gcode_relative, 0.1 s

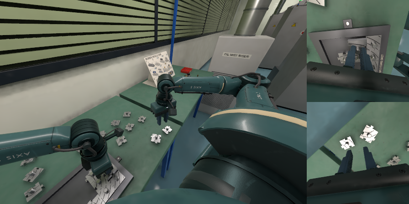R 341 -321 112, 1 0 -100, 16 99 0, 28. L 334 -27 64, 0 1 -100, -100 6 0, 13. Base. Camera 96 -56 495, 62 -52 -59, -64 -77 0

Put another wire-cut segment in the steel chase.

T2 G91 G1 X0.1 Y0.2 Z-1.1 A0.0 B0.0 C0.0 S0.4
